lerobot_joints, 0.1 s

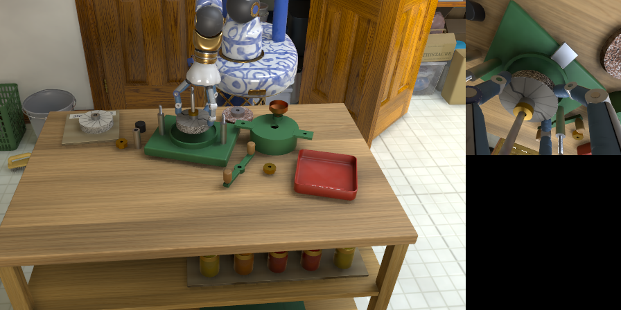R joints 46 25 33 115 -29 38 -77, 483 -158 88, 14 -11 -98, 14 99 -9, 76, tips 0 -60 146, 20 13 142, -45 32 147. Torso joints 524. Base. Camera 1601 -176 761, -80 8 -59, 8 100 2
{"j1.pos": 45.9, "j2.pos": 24.8, "j3.pos": 32.9, "j4.pos": 114.6, "j5.pos": -28.8, "j6.pos": 37.7, "j7.pos": -76.6, "grip.pos": 54, "thumb_x.pos": 0.0, "thumb_y.pos": -59.5, "thumb_z.pos": 146.3, "index_x.pos": 19.8, "index_y.pos": 13.3, "index_z.pos": 142.1, "middle_x.pos": -44.6, "middle_y.pos": 31.8, "middle_z.pos": 146.7, "t1.pos": 523.5, "forward.pos": 0.0, "left.pos": 0.0, "turn_left.pos": 0.0}

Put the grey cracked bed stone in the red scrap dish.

{"j1.pos": 47.4, "j2.pos": 22.9, "j3.pos": 34.4, "j4.pos": 113.9, "j5.pos": -26.6, "j6.pos": 40.0, "j7.pos": -78.7, "grip.pos": 43, "thumb_x.pos": 0.0, "thumb_y.pos": -25.2, "thumb_z.pos": 141.4, "index_x.pos": 15.6, "index_y.pos": 11.2, "index_z.pos": 140.9, "middle_x.pos": -13.6, "middle_y.pos": -5.2, "middle_z.pos": 133.7, "t1.pos": 523.6, "forward.pos": 0.0, "left.pos": -0.1, "turn_left.pos": 0.0}
